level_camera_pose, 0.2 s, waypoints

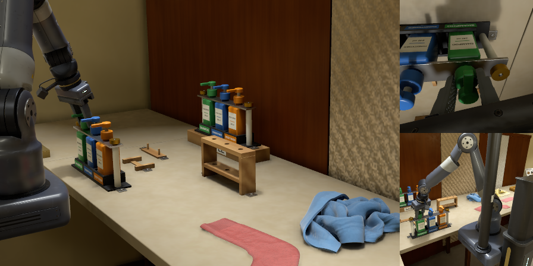R -342 404 1804, 24 94 24, -72 0 70, 31. Base. Camera 549, -1 24 97, 100 3 0
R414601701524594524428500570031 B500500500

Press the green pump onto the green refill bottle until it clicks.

R414601701523594524428500570000
